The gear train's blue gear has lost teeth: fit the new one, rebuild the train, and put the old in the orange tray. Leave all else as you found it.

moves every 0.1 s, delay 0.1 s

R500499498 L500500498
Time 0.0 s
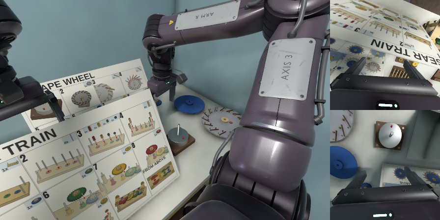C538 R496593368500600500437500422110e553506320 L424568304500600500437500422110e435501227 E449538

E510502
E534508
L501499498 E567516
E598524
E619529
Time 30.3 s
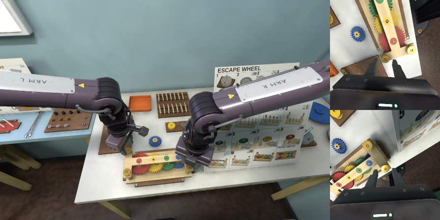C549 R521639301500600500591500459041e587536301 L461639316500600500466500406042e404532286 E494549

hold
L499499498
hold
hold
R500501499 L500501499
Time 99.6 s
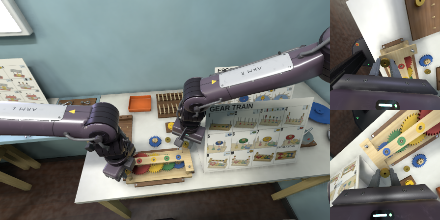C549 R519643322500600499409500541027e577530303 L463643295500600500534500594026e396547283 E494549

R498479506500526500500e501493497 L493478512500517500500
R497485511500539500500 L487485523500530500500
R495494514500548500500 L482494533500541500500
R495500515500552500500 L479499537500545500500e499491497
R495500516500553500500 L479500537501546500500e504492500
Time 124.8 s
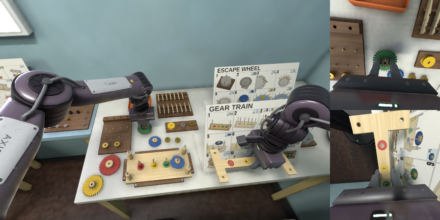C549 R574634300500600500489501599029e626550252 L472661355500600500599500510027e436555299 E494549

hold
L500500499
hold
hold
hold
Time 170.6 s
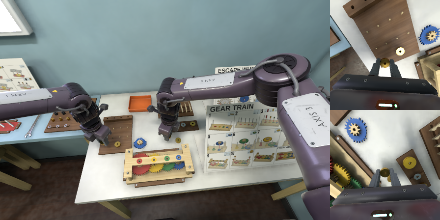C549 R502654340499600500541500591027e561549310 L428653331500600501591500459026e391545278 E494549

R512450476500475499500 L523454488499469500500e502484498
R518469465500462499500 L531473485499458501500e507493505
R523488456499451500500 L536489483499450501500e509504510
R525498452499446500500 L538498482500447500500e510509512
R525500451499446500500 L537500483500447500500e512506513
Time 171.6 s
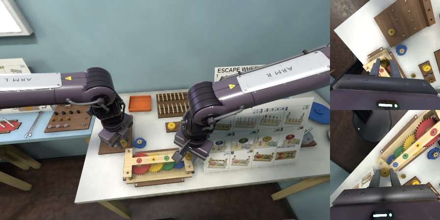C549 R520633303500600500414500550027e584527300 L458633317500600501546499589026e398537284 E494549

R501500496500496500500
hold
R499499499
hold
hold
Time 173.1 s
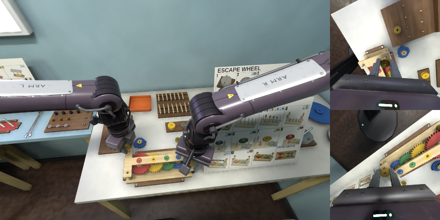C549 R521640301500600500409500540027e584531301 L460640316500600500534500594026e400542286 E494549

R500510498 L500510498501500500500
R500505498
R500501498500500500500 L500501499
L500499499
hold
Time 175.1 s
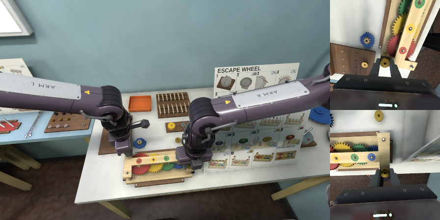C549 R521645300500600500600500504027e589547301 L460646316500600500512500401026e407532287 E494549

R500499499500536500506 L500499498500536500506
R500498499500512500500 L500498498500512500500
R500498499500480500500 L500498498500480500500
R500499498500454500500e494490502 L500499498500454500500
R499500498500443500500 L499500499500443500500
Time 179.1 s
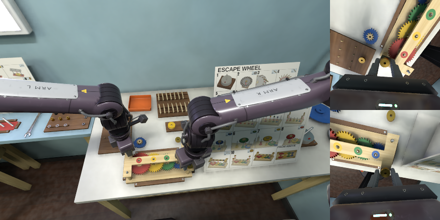C549 R521645301500600500588500548032e588545302 L461645316500600501555500416031e403538287 E494549

R500500499500441501500 L500500499500442500500
R500500499500442500500 L500500499500442500500
R500499499500442500500e493489501 L500499499500442500500
R500499499500442500500 L500499499500441500500e496510499
R500499499500442501500 L500499499500441500500
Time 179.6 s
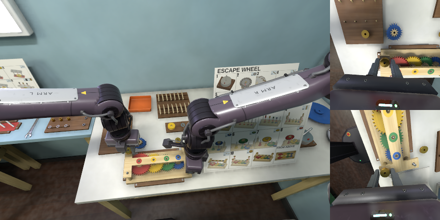C549 R521646301500600500496500600032e585540302 L461646316500600500599500511031e400546286 E494549

R500499499500442500500 L500499499500442500500
R500500498500442500500 L500500498500442500500e497510499
R500499499500445500489 L500500499500445500490e501498501
R500499499500464500500 L500499499500464500500
R500499499500488500500 L501499499500489500500
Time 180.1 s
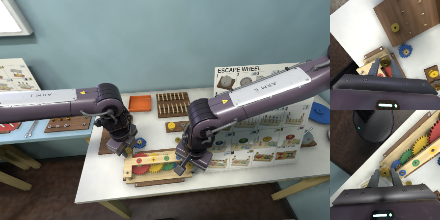C549 R521645301500600500412500547032e583535302 L460645316500600500540500592031e399549286 E494549

R500500499500520500500 L500500498500520500500
R500500499500546500500e504507500 L500499499500545500500e504489503
R500500499500557500491 L500499499500557500500
R500500499500558500500 L500499499501559500500
R500500499500558500500 L500499499501558500500
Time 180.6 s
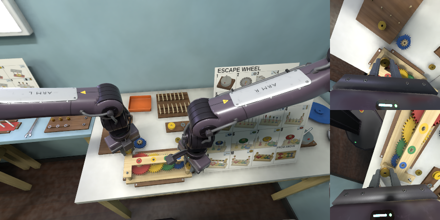C549 R521645301500600500456500590026e584537303 L460645316500600500586500551027e400546286 E494549

R500500499500559500500e504510500 L500499499500558500490e506486502
R500500499500558500500 L501499499500558500500
R500500499500558500500 L501499499500559500500
R500500499500559500500 L501499499500559500500
R500500499500559500500e502508500 L501499499501558500500e510485502
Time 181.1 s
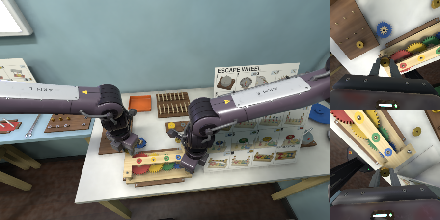C549 R521645301500600500560500580026e587543302 L460646316500600500584500446026e403539287 E494549

R500500499500558500500 L501499499501558500500
R500500499500558500500 L501499499500559500500
R500500499500559500500 L501499499500559500500e507494502
R500500499500555500510 L501499499501555500510e503498501
R500500499500536500506 L501499499501536500505
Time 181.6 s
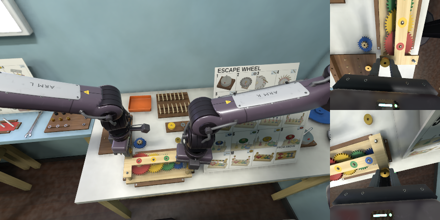C549 R521645301500600500598500482026e589548301 L460646316500600500490500401026e407532287 E494549

R499500499500516500500 L501499498500516500500
hold
L500499499
hold
hold
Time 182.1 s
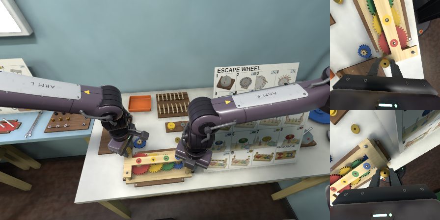C549 R521645301500600500592500460028e589549302 L460645316500600500466500406031e407531288 E494549

hold
hold
hold
R501499499500476500500e497493501 L500500499501476500500
R500499499500451500500 L500500499500451500500
R499499499500442500500 L500499499500442500500
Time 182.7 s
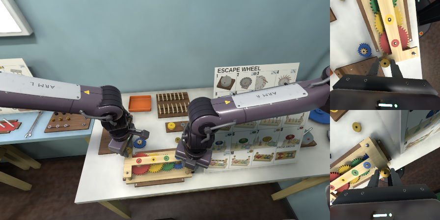C549 R521646301500600500596500473032e589548302 L460646316500600500481500402031e406533287 E494549

R500500498500442500500 L499499499500442500500
R500499499500442500500e497490501 L500500499500442500500
R500499499500442500500 L501500498500442500500
R500499499500441500500 L500499499500441500500e495511499
R501499499500442500500 L500499499500442500500
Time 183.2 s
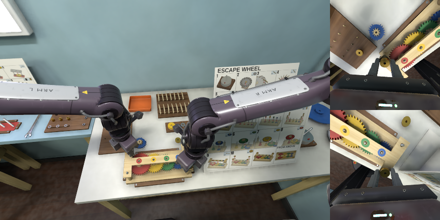C549 R521645301500600500567500574032e587544302 L461646316500600500579500438031e402541287 E494549

R500499499500442501500e496489500 L500500499500442500500
R500500499500442500500 L500500499500442500500
R500500499500442500500 L500499499500442500500
R500499499500441500500 L500499499500441500500e499509500
R500499499500441500500 L500499499500441500500
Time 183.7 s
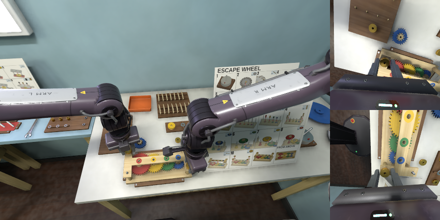C549 R521645301500600500464500593032e584538303 L460645316500600500590500543031e399548286 E494549

R500499499500445500489 L500499499500445500490
R500500498500464500500 L500500498500464500500e500505500
R500500499500489500500e498496500 L500500499500489500500e504494502
R500499499500520501500 L501500499500520500500e505486503
R500499499500546500500 L501499499500546500500
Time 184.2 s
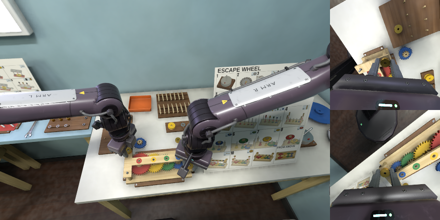C549 R521645301500600500410500543027e582534303 L460646316500600500537500593031e399549286 E494549

R500499499500557500492 L500499499501557500500
R500499499500558500500 L500499499501558500500
R500499499500558500500e504509500 L500499499500558501500
R500499499500558500500 L500499499500558500490
R500499499500559500500 L501499499501558500500
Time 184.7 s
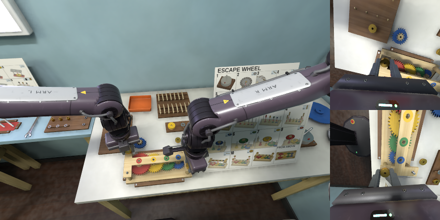C549 R521645301500600500487500599026e585539302 L460646316500600500598500520027e401543286 E494549

R500500499500559500500 L501499499501558500500
R500499499500558500500e501507500 L501499499500559500500
R500499499500558500500 L501499499500559500500
R499499499500559500500 L501499499500558500500
R499499499500558500500 L501499498501558500500e509485501
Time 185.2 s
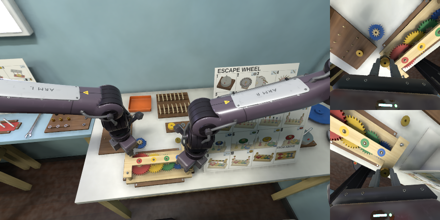C549 R521646301500600500583500556026e588545302 L460646316500600500562500421026e404537287 E494549

R499499499500558500500 L501499498501559500500
R499499499500555500510e501507500 L501499498500555500510e507492501
R499499499500536500506 L501499498500536500506
R499499499500512500500 L501499498500512500500e497508501
R499499499500480500500 L501499498500480500500
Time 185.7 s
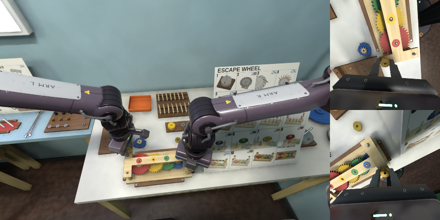C549 R521645301500600500593500464026e589549301 L460645316500600500471500404026e408531287 E494549

R500500498500454500500 L500499499500454500500
R500500498500443500500e494490502 L499499499500443500500
R500499499500442500500 L500500499500441500500
R500499499500442500500 L500500499500442500500
R500500499500442500500 L499500499500442500500
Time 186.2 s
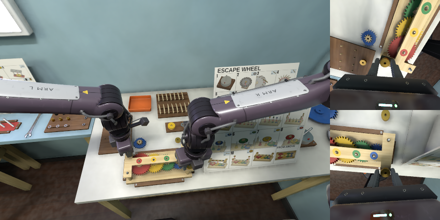C549 R521645301500600500593500538032e588545302 L461646316500600500545500411032e403539287 E494549

R500499499501442500500 L499499499500442500500e496510499
R500499499500442500500e496489501 L500499498500442500500
R500499499500442500500 L501499498500442500500e498510500
R500500499500441500500 L500500499500441500500
R500500499500441500500 L500500500500441500500
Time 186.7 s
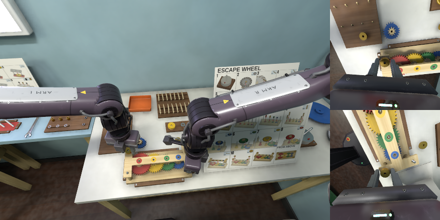C549 R521645301500600500508500600032e585540302 L461645316500600500600500500032e400545286 E494549

R500499499500442500500e495489500 L499500499500442500500e498510501
R500499499500442500500 L500499499500442500500
R500499499500445500489 L500499498500445500489e500505500
R500500498500464500500 L500499498500464500500
R501499499500488500500 L500499499500489500500
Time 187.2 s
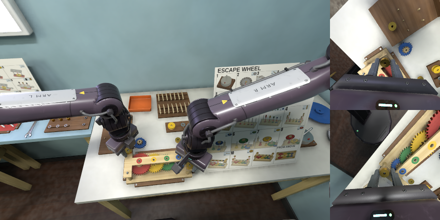C549 R521645301500600500415500553032e582535303 L460646316500600500546500589032e399550285 E494549

R501499499500520500500 L501500499500520500500
R500499499500546500500 L501500499500545501500e504490503
R500499499500557500500e505509500 L501499499500557501500
R500499499500558500491 L501499499500559500500
R500499499500558500500 L500499499500558500500
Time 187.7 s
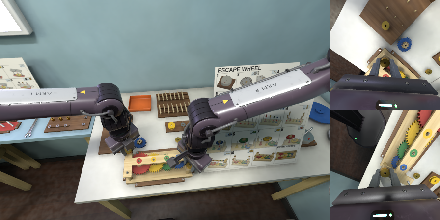C549 R521645301500600500446500584027e584537302 L460645316500600500580500560027e400546286 E494549

R500499499500559500500 L500499499501558500490e506487502
R500499499500559500500 L500499499501558500500
R500499499500558500500e502508500 L500499499500558500500
R500499499500558500500 L500499499500559500500
R500499499500558500500 L500499499500559500500
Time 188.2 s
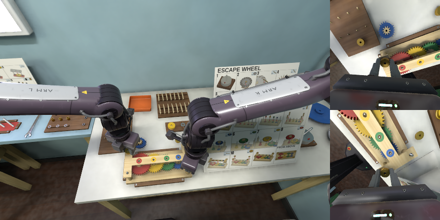C549 R521646301500600500551500586026e587543302 L460646316500600500590500456026e402540287 E494549

R500499499500559500500 L500499499500558500500
R500499499500559500500e502507500 L500499499501558500500e509486501
R499499498500558500500 L500499499501558500500
R499499498500554500510 L500499499500555500510e505495501
R499499498500536500506 L500499499500536500505
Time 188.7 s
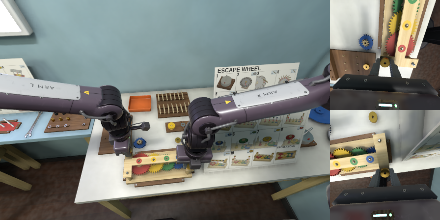C549 R521645301500600500600500493026e589548301 L460646316500600500500500400026e406533287 E494549

R499499498500512500500 L500499499501511500500
R499499499500480500500 L500499499501480500500
R499499499500454500500e495491502 L500500498500455500500
R499500499500443500500 L499500498499444500500
R500500499500442500500 L499500499500441500500
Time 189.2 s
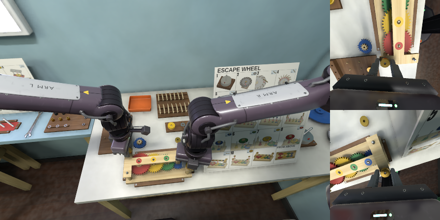C549 R521645301500600500600500495032e588548302 L461646316500600500502500400031e405535287 E494549

R500499499500442500500 L500500499500441500500
R501499498500441500500e496490501 L500499499500442500500
R500500498500441500500 L500499499500442500500
R500499499500442500500 L500499499500442500500
R500499499500442501500e496489501 L500499499500442500500e498511498
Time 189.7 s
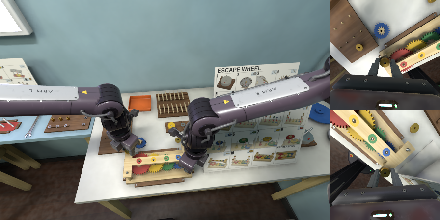C549 R521645301500600500549500587032e586543302 L461645316500600500590500457031e401543287 E494549

R500500499500442501500 L500500499500441500500
R500499499501442500500 L500500499500441500500
R500499499500441500500 L500500499500442500500
R500499499500441500500e494488500 L500499499500442500500e500504501
R500499499500446500489 L500499499500445500490e504495502
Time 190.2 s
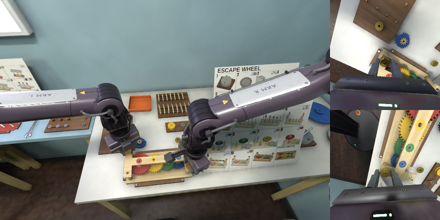C549 R521646301500600500444500583032e584538303 L460646316500600500579500562031e399550286 E494549

R500499499500464500500 L500499499500464500500
R500500499500484500500 L500500498500485500500
L500500498500496500500
L500499499500499500500
L500499499
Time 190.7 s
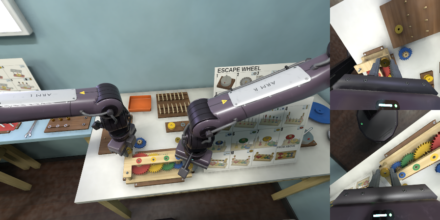C549 R521645301500600500409500541027e582534303 L460646316500600500534500594027e399549286 E494549

hold
R500500499500500500490
L500499499500500500490
hold
hold
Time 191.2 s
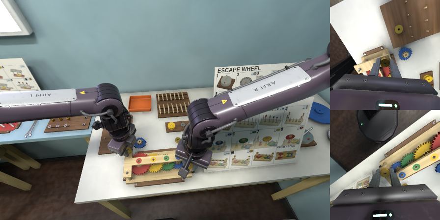C549 R521645301500600500409500541027e582534303 L460646316500600500533500594026e399549286 E494549

R500500499500524500500 L500499499500525500500
R500500499500549500500 L500499499500549500500
R500500499500558500500 L500499499500557500500e506488503
R500500499500558500500 L500499499501558500500
R500500499500558500500 L500499499501559500500
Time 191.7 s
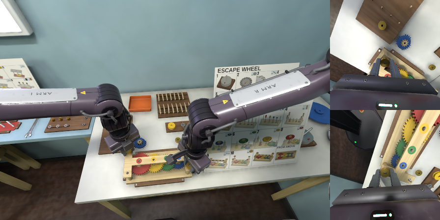C549 R521646301500600500456500590027e584538303 L460646316500600500586500551026e400547286 E494549

R500500499500558500500e503509500 L500499499501558500500
R500500499500559500500 L501499499501558500500
R500500499500559500500 L501499499501559500500e510486503
R500500499500558500500 L501499499500559500500
R500500499500558500500e501508500 L501499499501558500500
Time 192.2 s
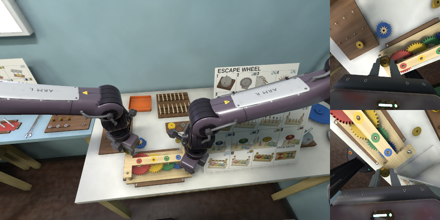C549 R521646301500600500560500580027e587543302 L460646316500600500584500446026e403539287 E494549

R500500499500559500500 L501499499501558500500
R500500499500559500500 L501499499501559500500
R500500499500558500500 L501499499501559501500
R499500499500554500510e500507500 L501499499501555501510e506496502
R499500499500536500506 L501499499501536500506
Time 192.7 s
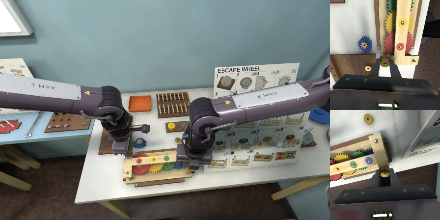C549 R521646301500600500598500483027e589549301 L460646316500600500490500401026e407533287 E494549

R499499499500512500500 L501499499500511499500
R499499499500480500500 L501499499500480500500
R500500499500454500500 L500499499500454500500
R500500499500444500500e497491501 L499500499500443500500
R500499499500442500500 L499500499500442500500
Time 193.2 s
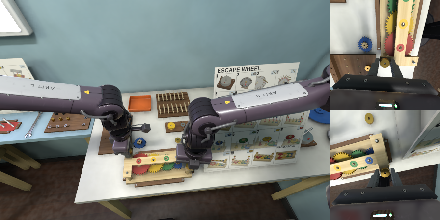C549 R521646301500600500600500506033e589548302 L461645316500600500513500401032e405535287 E494549

R500499498500441500500 L500499498500442500500e495512500
R500499498500442500500 L500499499501441500500
R500500499500442500500 L500500499500442500500
R501500499500441500500e495490501 L500500499500442500500
R500499499500442500500 L500499499500442500500
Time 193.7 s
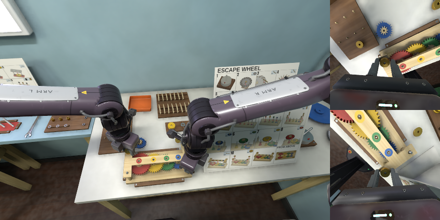C549 R521646301500600500539500592033e587543302 L460646316500600500595500467032e401542287 E494549

R500499499500442500500 L500500499500442500500e498510500
R500499499500442501500 L500500499500442500500
R500499499500442501500 L500499499500441500500
R500500499500441500500e492488501 L500499498500441500500
R500500499500445500489 L500499499500445500489e499505500
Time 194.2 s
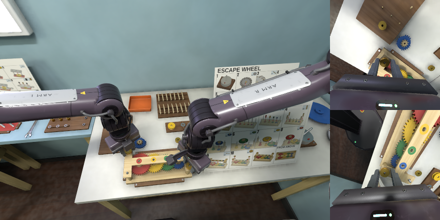C549 R521646301500600500436500577033e584538302 L460646316500600500571500570032e399549286 E494549

R500499499500464500500 L500500499500464500500
R500499499501489500500 L500500499500489500500
R500499499501520500500 L500499499500520500500e504493502
R500499499500545500500 L500499499500546500500
R500500499500557500500 L501499499500557500500
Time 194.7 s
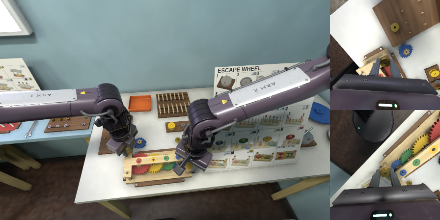C549 R521645301500600500422500562027e582535303 L460646316500600500556500583027e399549286 E494549

R500500499500559500490 L501499499501558500491
R500499499500558500500e505509500 L501499499501558500500e507488503
R500499499500558500500 L501499499500558500500
R500499499500558500500 L501499499500559500500
R500499499500559500500 L501499499500559500500
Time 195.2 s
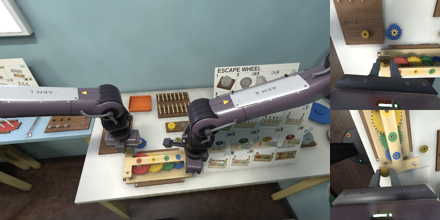C549 R521646301500600500520500598027e586541302 L460646316500600500599500487026e401543287 E494549

R500499499500559500500e503508500 L501499499500558500500e508486502
R499499499500558500500 L501499498501558500500
R499499499500558500500 L501499498501558500500
R499499499500558500500 L501499498500559500500
R500499499500558500500e502507500 L501499498500559500500e513485503
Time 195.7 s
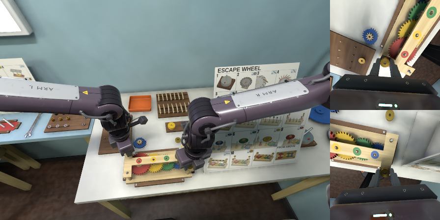C549 R521646301500600500597500526027e588546302 L460646316500600500533500406026e404536287 E494549

R500499499500555500510 L501499498501555500510e507493502
R499499499500537500505 L501499498501536500506
R499499499500512500500 L501499499500512500500e500505501
R499499499500480500500 L501499499500480500500
R500500498500454500500 L501499499500454500500
